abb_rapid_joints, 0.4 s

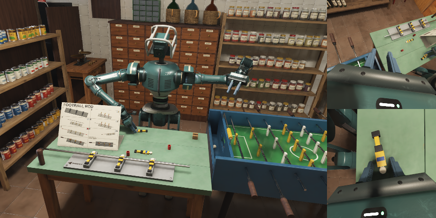R joints 73 68 -122 129 -103 32 -45, 240 -163 19, -9 53 -84, 99 17 1, 46. L joints 106 87 -68 89 112 -91 154, 430 468 456, 55 -40 -73, -58 -81 0, 32. Torso joints 491. Base. Camera 1702 161 927, -90 -7 -44, -10 99 4
T_ROB_R: MoveAbsJ [72.7,68.5,-121.9,128.8,-103.3,32.1,-45.4], vmax, fine, tool0;
T_ROB_R: g_MoveTo 46.3;
T_ROB_L: MoveAbsJ [106.4,87.4,-68.1,89.0,112.4,-90.7,154.4], vmax, fine, tool0;
T_ROB_L: g_MoveTo 31.7;
Set_torso [490.6];
Set_base [0.0,0.0,0.0];

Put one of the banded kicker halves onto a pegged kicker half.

T_ROB_R: MoveAbsJ [72.6,68.5,-121.9,128.9,-103.9,32.1,-44.9], vmax, fine, tool0;
T_ROB_R: g_MoveTo 7.8;
